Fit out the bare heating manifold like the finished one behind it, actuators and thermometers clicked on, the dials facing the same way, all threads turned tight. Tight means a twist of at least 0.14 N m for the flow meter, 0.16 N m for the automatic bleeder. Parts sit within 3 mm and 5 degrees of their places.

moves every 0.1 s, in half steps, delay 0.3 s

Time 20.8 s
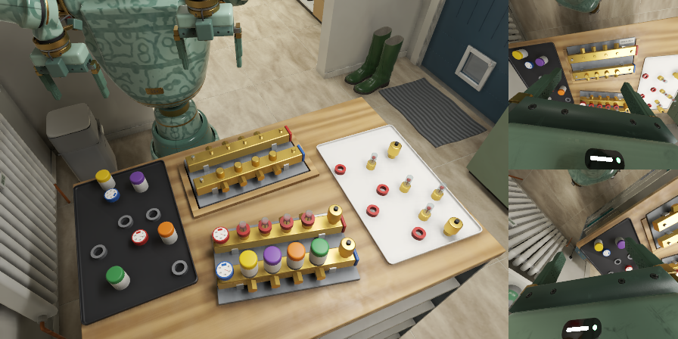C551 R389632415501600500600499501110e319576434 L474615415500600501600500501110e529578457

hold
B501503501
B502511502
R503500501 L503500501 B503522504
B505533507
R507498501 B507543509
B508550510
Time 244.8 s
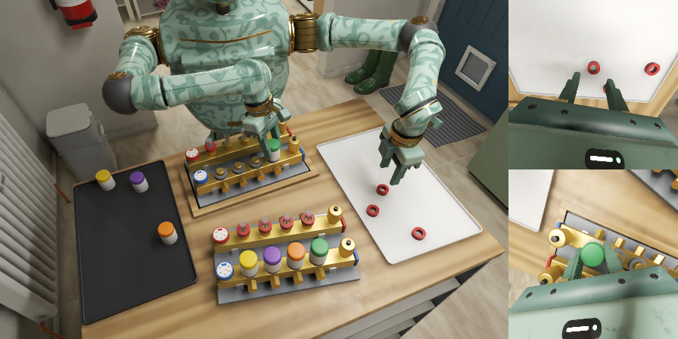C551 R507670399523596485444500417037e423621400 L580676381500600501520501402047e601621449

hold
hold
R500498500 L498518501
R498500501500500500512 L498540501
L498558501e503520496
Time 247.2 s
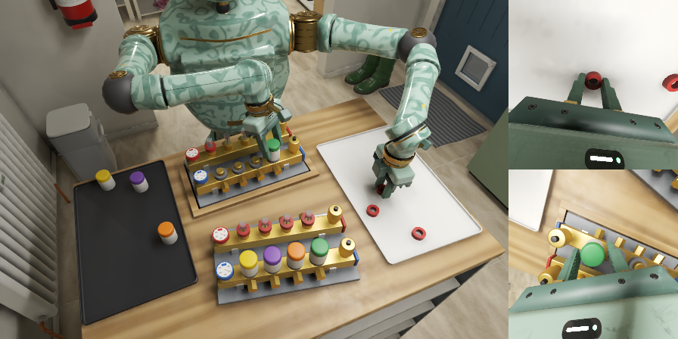C551 R507670399522597486444500417049e423620400 L580692381500600501520501402029e601628448

R488420493501502502500 L462424513500506500500
R456438468502504504500 L438420518500510500500
R423470441505508506500 L416424524500512500500
R403502426506510508500 L399438530502512499500
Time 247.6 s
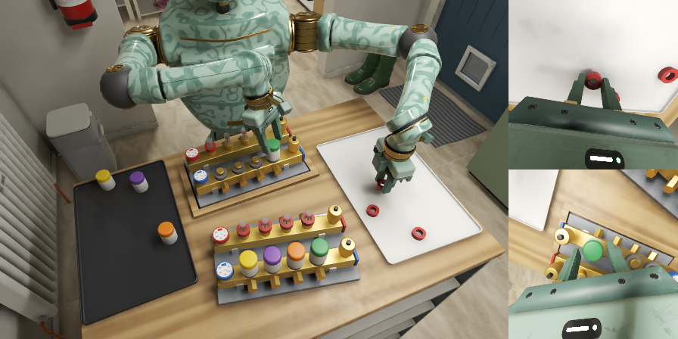C551 R507662399522597486444500417049e423615401 L578685381499600501519501402029e601625449

R402520425506510508506 L391450532502512499500e471452481
R403528426507512510500 L387460533501514502500
R403530426507512510500 L386468534501516502500
R404530428507512510500 L384474535501516502500
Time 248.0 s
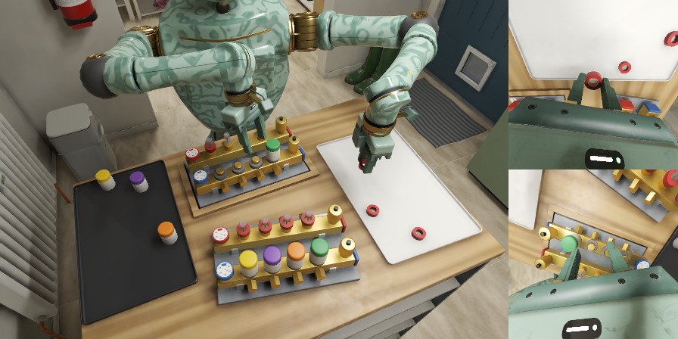C551 R493654388518598488440501420049e412611403 L562670386500600500511500401029e598617447

R402530429507512510500 L382478536501514502500
R403530426507512510500 L382484536501514502500
R406530427507512510500 L381486534501516502500
R410530432507512510500 L381486534501516502500
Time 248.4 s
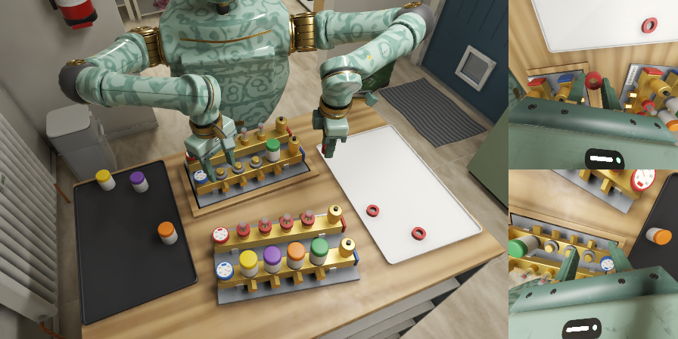C551 R473661372511599492434501425055e400614403 L538663392500600500500500400029e590608441

R418528439505510506500 L381488534501514502500e417462464
R434526449504506505500 L380490537501512502500e411466467
R451524461502504504500 L382490536501512502500
R471518476 L387494533499512503500
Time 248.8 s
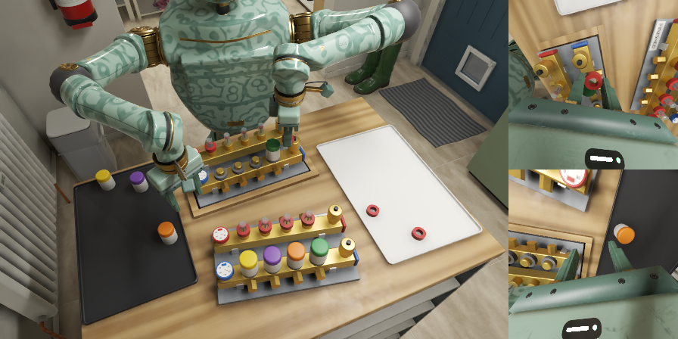C551 R453667357504600498428501431055e394616403 L514659399501600501489501401029e577601433

R482514486499502503500 L396498529499510503500
R491508495 L416508524
L438516518501504502500
L468520511
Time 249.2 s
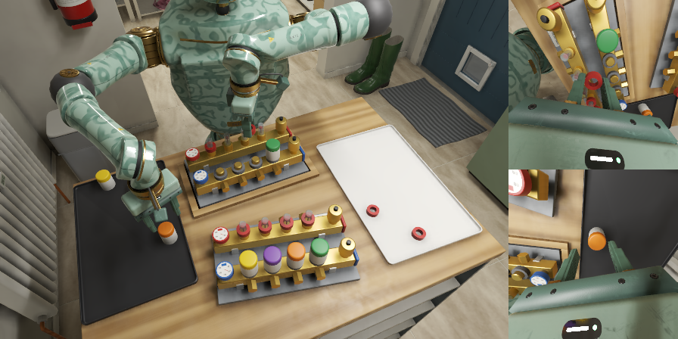C551 R442673348502600500425501434055e393619403 L490657406501600501481501402029e558595426

R503500501 L489520505
L498514501
L500506500
hold
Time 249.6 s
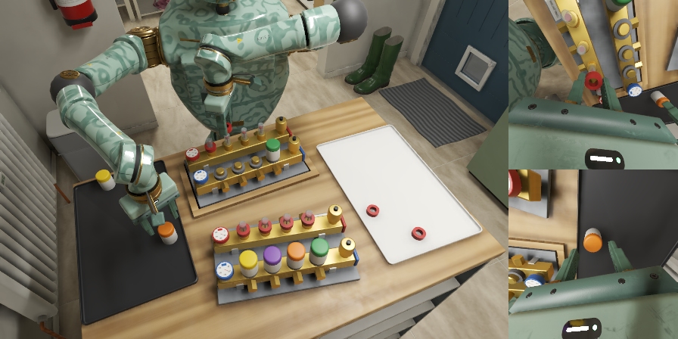C551 R440674348501600500425501434055e393620403 L477660410501600501477501403029e546595423

hold
hold
L500506504
L499512507
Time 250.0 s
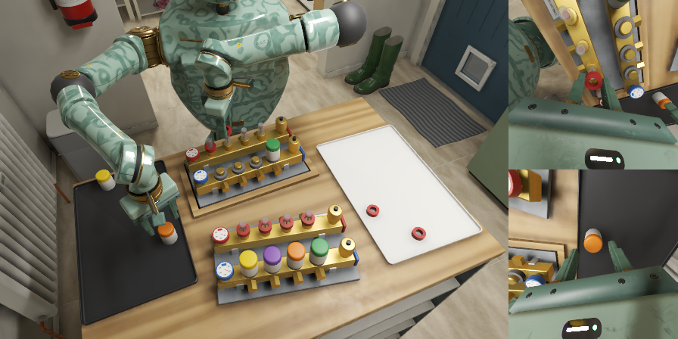C551 R441674348501600500425500434055e393620403 L477662410500600501477501403029e546596422

L500514504499500498500
L501514502
L501518502
L501522502
L499524503
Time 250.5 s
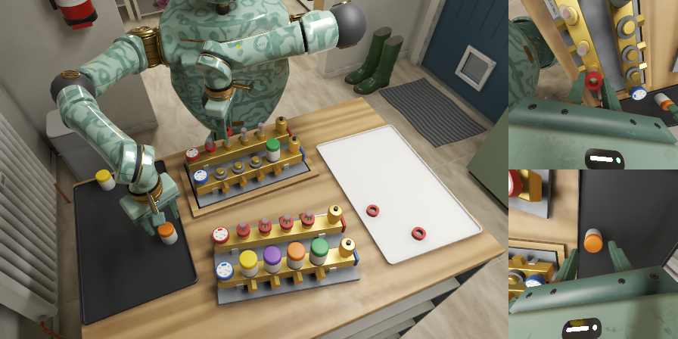C551 R441674348501600500425500434055e394620403 L477664410501600500477501403029e546597422

L500524500
L500522500
L501520502
L499514503
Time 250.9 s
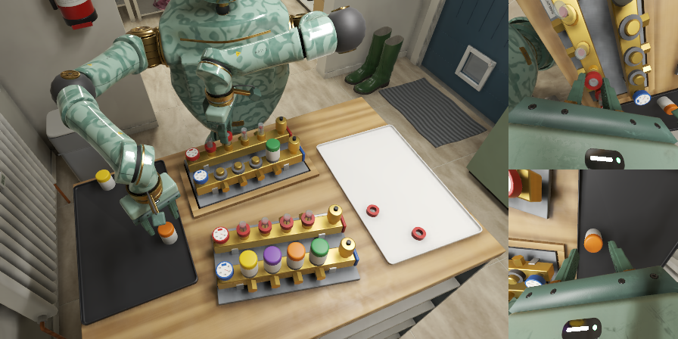C551 R441674348501600500425500434055e394620403 L477669410501600500477501403029e545599420

L500508500
L500504500
hold
hold
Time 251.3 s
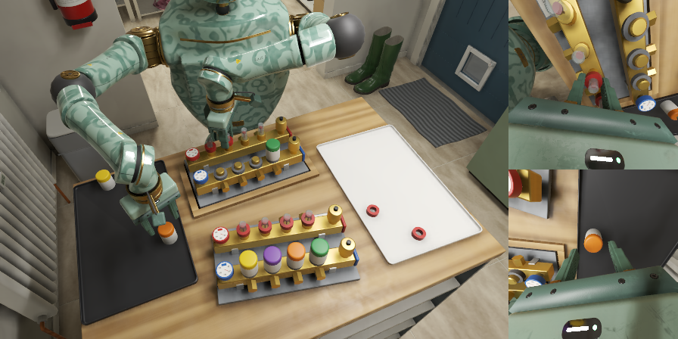C551 R441674348501600500425500434055e394620403 L477673410501600500477501403029e545602419

R498522501 L501500502
R498544501 L501498502500500500511
R498552501
R501542502
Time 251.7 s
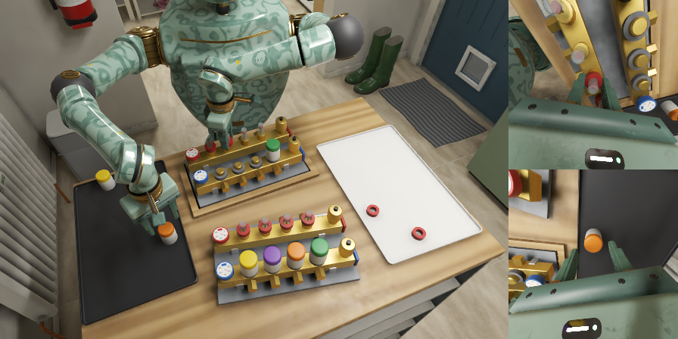C551 R441674348501600500425500434055e393620403 L477674410501600500477501403029e545602419

R501526502
R501514502
R501506502
hold
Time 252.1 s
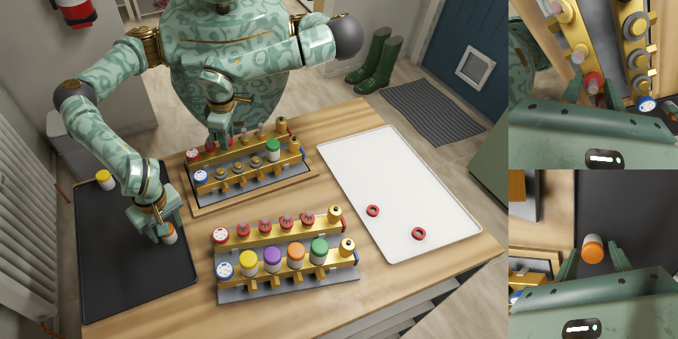C551 R440684348501600500425500434055e393625402 L477673410501600501477501403040e545602419

hold
R498498501500500500460
R498498501500500500460
R501498502500500500460
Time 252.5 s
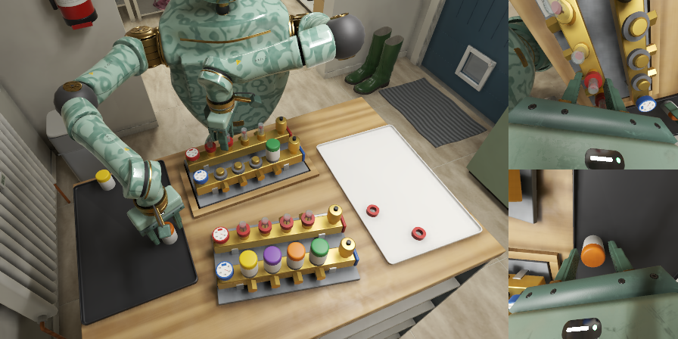C551 R440686348501600500425500434055e392626402 L477673410501600501477501403040e545602419

R501498502500500500490
R501498502500500500490
R500498500500500500490
hold
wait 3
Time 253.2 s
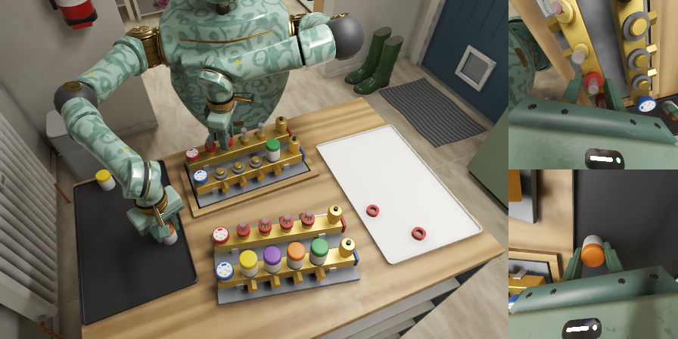C551 R440686347501600500425501434037e393626402 L477673410501600501477501403040e545602419

hold
L501480502
R499496503 L503458501
R499480503 L509432496
R504462505 L524422489500498500500
R518442516500494500500 L560440472500494500500
R538432533500488500500 L596472455500490500500
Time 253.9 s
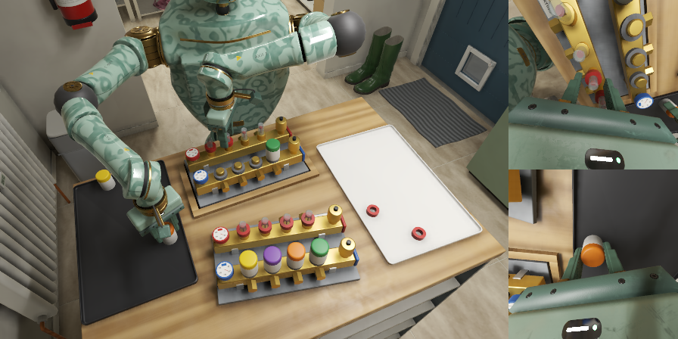C551 R440686347501600500425501434037e392626402 L477669410501600501477501403040e546600420

R562434551500484500500 L617496443500486500500
R578446567500480500500 L618506442500486500500
R584458575502476499500 L617512443500484500500e578526525
R586464579502472499500 L618516442499482498506e570526527
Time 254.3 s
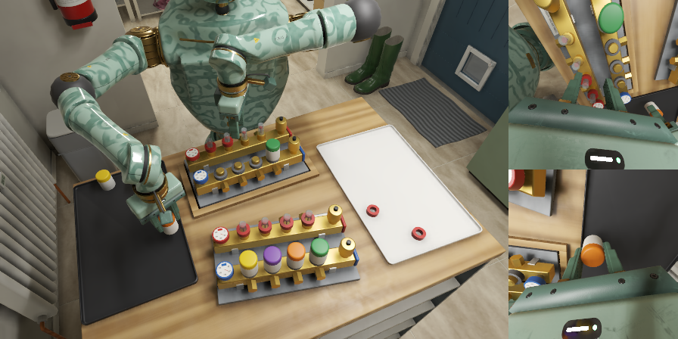C551 R444675351501600500428500431037e393620403 L488658404500600501481501402040e557596425

R589470580502472499500 L618516442499482498500e563528526
R590474579500472500500 L617518443499482498500
R590478579500472500500 L617522443499482498500
R590480579502474499500 L617524443499482498500
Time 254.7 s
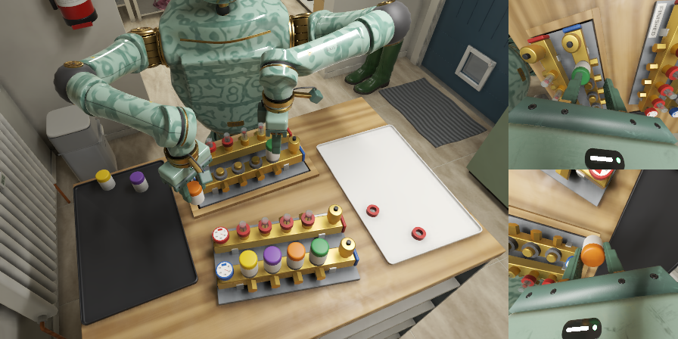C551 R459666364501600500438500421037e399614403 L510659394499600501491501400040e574602430

R584484575502478499500 L618524442499482498500
R577490570500482500500 L615524443499482498500
R562502557499486498500 L609526444499484498500
R546512540501490497500 L598530449497488499500
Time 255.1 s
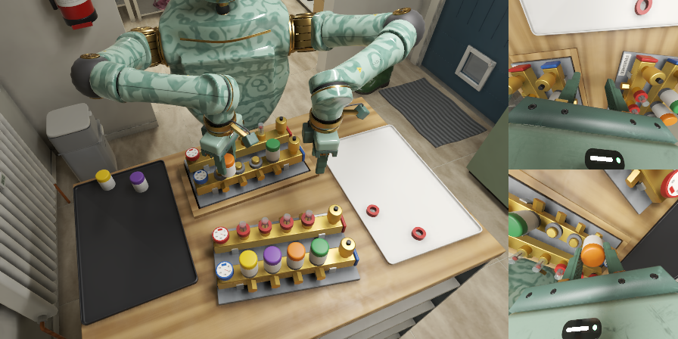C551 R480661382500600500458500409037e411610403 L538664380499600501506501400046e584609434

R523518520502496499500 L580530458497492499500
R508520507e508520494 L559528470499494498500
R498514501 L535522481499496498500
L517518490
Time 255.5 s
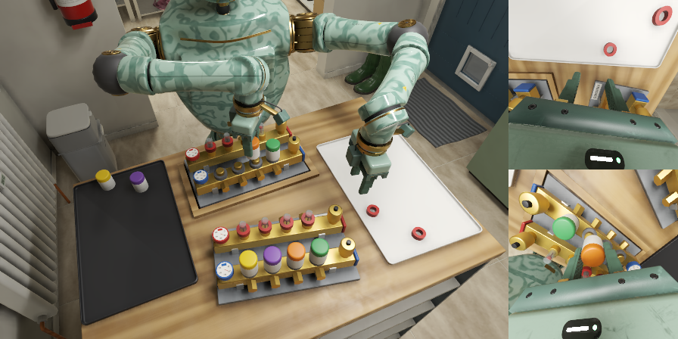C551 R494661394500600500468500405037e422609403 L561670369499600501517502401046e588616435

R498500501 L509510496
L504504498
hold
hold
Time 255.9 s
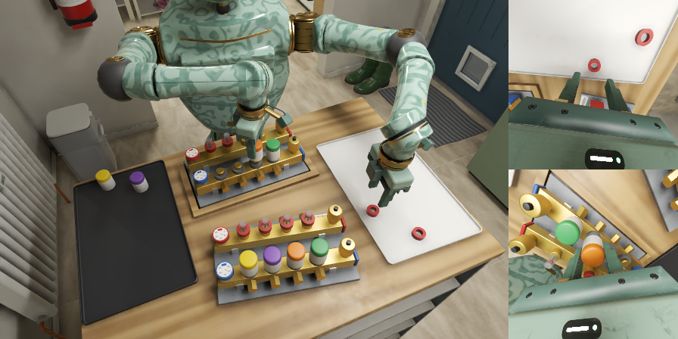C551 R495664395500600501468501405037e423612402 L570675364499600501520501402046e588620433

hold
hold
R498504501
R498510501497500499500
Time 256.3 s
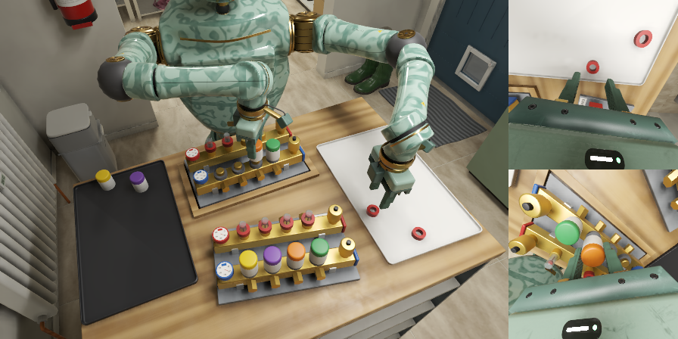C551 R495664395500600501468501405037e423612402 L570676364499600501520501402046e588621433

R499514503
R499514503
R498516501
R500518500
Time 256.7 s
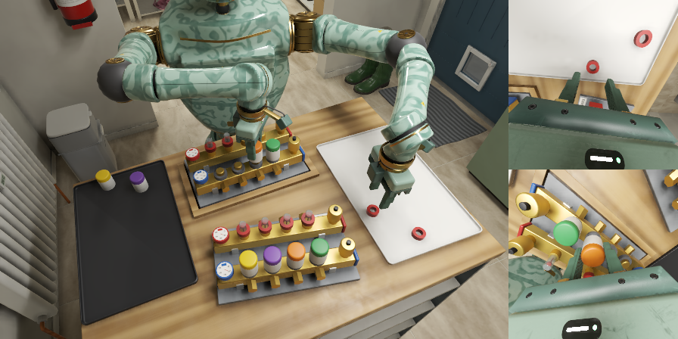C551 R495666395501600500468500405037e423613402 L570676364499600501520501402046e588621433

R501518502
R501518502
R498520501
R498522501
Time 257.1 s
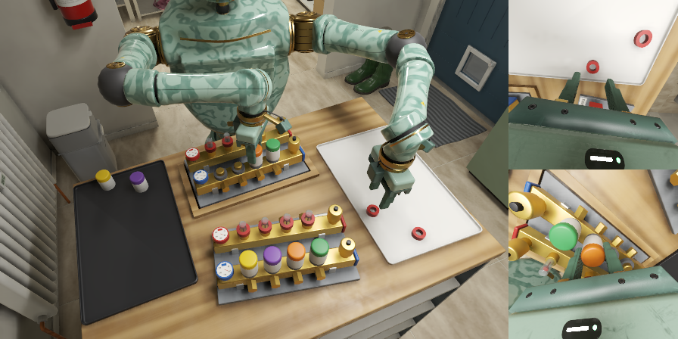C551 R495669395501600500468500405037e422615401 L570676364499600501520501402046e588621433

R498524501
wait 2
R498514501
R498504501
R498498501
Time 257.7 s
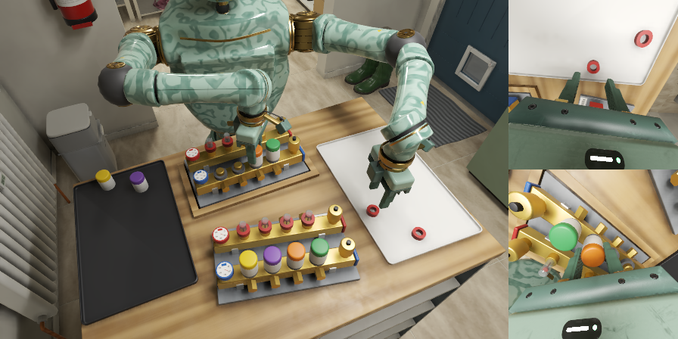C551 R495670395501600499468500405037e422615401 L570676364499600501520501402046e588621433

R498494501
hold
hold
R498496501 L499518503
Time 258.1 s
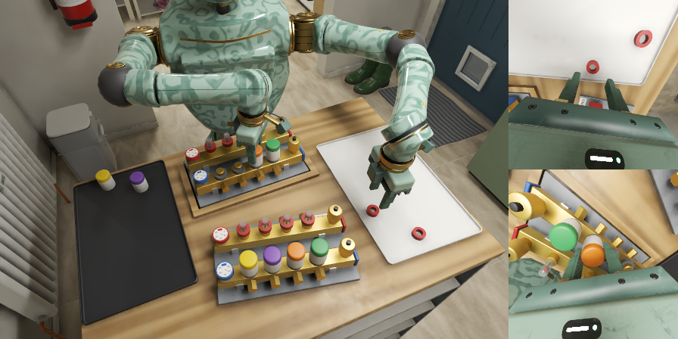C551 R495670395501600500468500405037e422615401 L570676364499600501520501402046e588621433

R501498502501500502511 L499538503
L502554504
L499558503e504520498
R498500501 L499552503
L498538501
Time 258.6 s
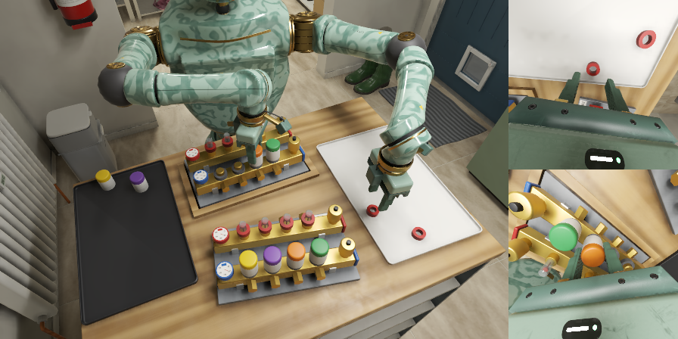C551 R495670395501600500468500405041e423615401 L570680364500600501520501402046e589623433

L500522500
L501510502
L499504503
hold
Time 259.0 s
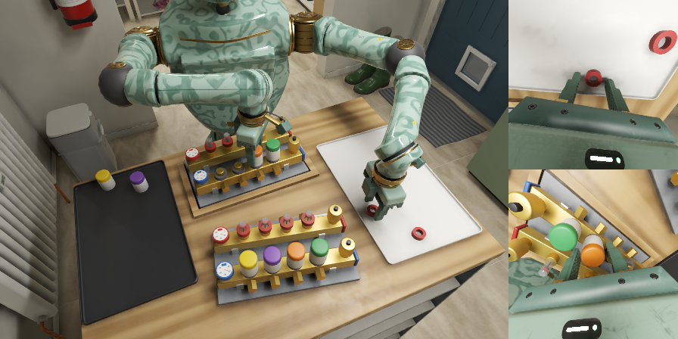C551 R495670395500600500468500405048e423615401 L570691364500600501520501402046e589627433

hold
L500498500499500498460
L500498500499500498460
L500498500500500500462
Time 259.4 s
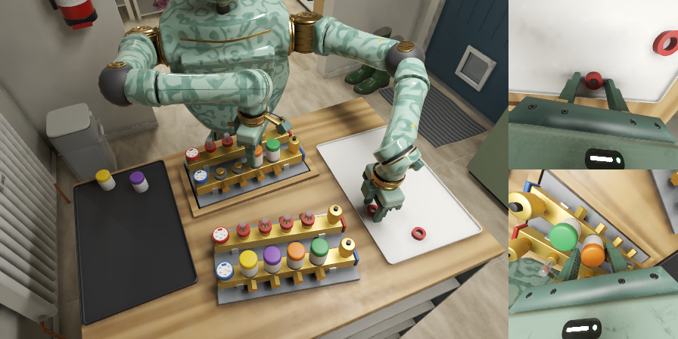C551 R495670395500600500468500405048e423615401 L570692365499600501520501402046e590628433

hold
hold
hold
hold
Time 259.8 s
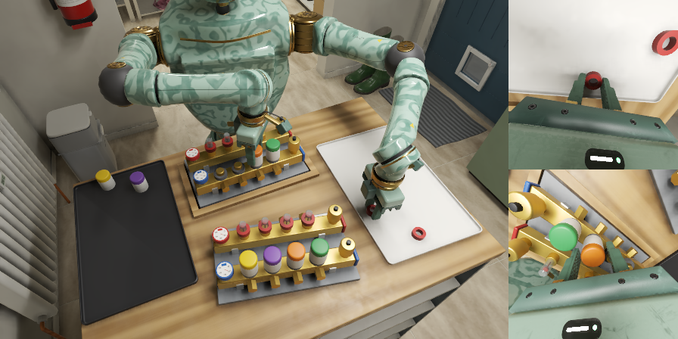C551 R495670395500600500468500405048e423615401 L570692364500600501520501402029e589627433

hold
R501482502 L494482505
R499460503 L485464511500502500500
R495436503 L467448524500506500500
R482424500500502500500 L446440536500508500500
R443444496500506500500 L427438546500510500500
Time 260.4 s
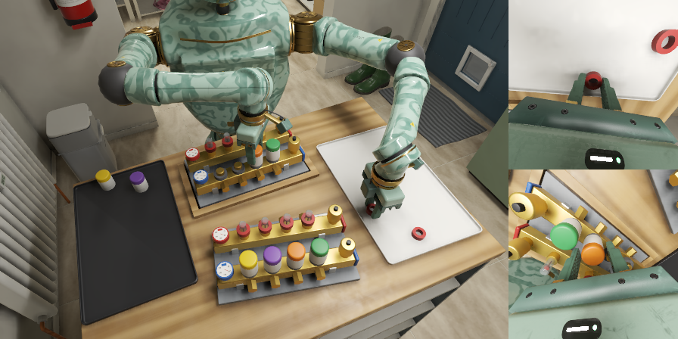C551 R495667395500600500468500405048e423614402 L569690365500600501520501402029e589627433

R404476494500510500500 L413442554502512499500
R382502489500512500500 L404446559503514501500
R379514488500514500507 L402448560503516501500
R383524491500516500500 L401452562501516502500e478452500
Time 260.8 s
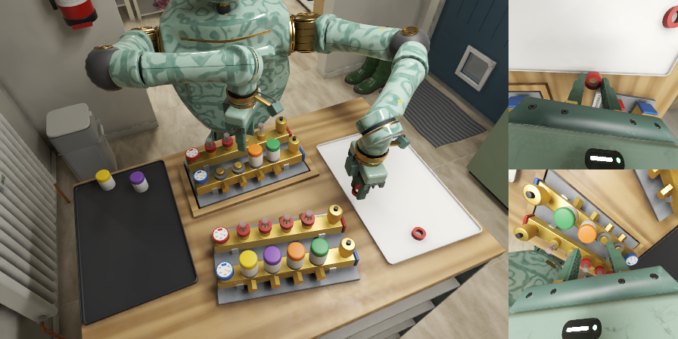C551 R487655395500600500466500406048e418607404 L557678372500600500513500401029e591620436

R383528491501516502500 L402456564500516500500
R381530492501516502500 L399458563502516499500
R383530491501518502500 L399460563503518501500
R383534491501518502500 L399462563503518501500
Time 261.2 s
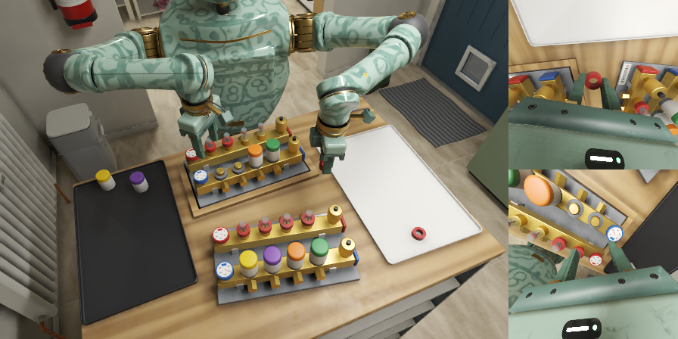C551 R462659392501600499456500410055e394609406 L537668385500600500502500400029e588611436

R385534490500516500500 L398464566501518502500
R392534491500514500500 L396468565501516502500
R400532494501512502500 L396474565501514502500
R420528494501508502500 L403486561501512502500
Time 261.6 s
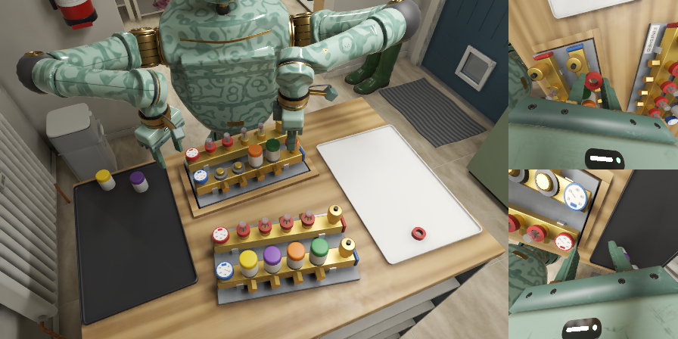C551 R438665390501600500445500416055e372614414 L516659397501600500490500401029e579602434

R438524496501506502500 L412498557501510502500
R461520496 L434518542503508501500
R477514498 L457532527
R490508498 L481534511501502502500
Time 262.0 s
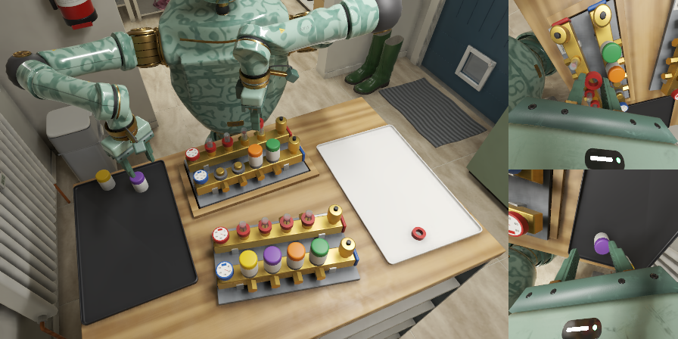C551 R419672388502600500439501421055e358620425 L496655410501600500480500402029e566594431

R496504502498502501500 L494526505
L499514503
L501506502
R500498500
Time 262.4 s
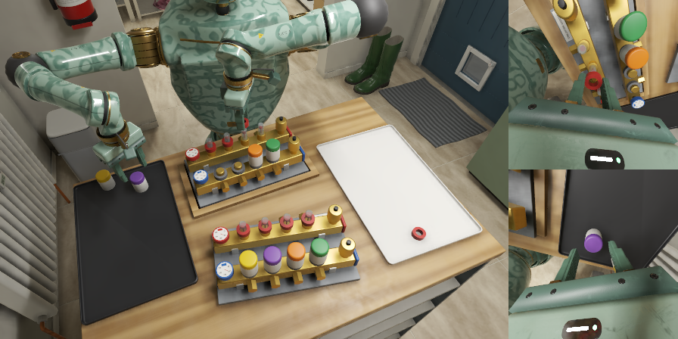C551 R414674388501600500438501422055e354623428 L488661415501600501477501403029e558594427

hold
hold
hold
L501504502
L501510502
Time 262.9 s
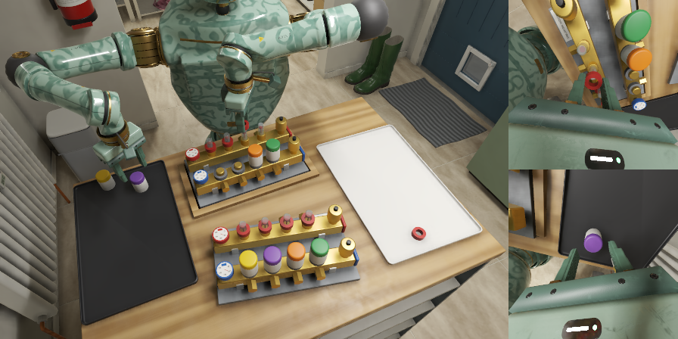C551 R414674388501600499437500422055e354623429 L488662415500600501477501403029e558595426

L501514502499500498500
L500514500
L500518500
L501522502
L501524502
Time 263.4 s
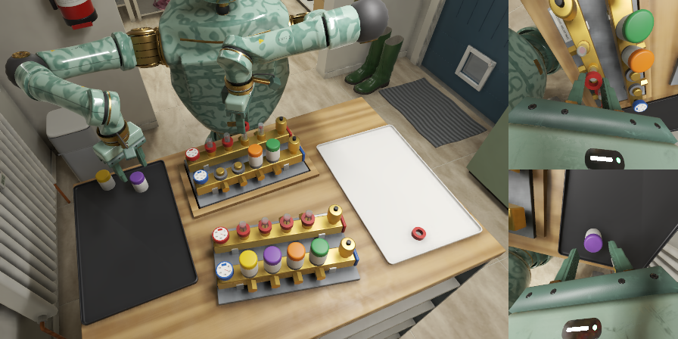C551 R414674388501600499437500422055e354623429 L488664415501600500477501403029e558596425

L501524502
L499522503
L498518501
L500514500
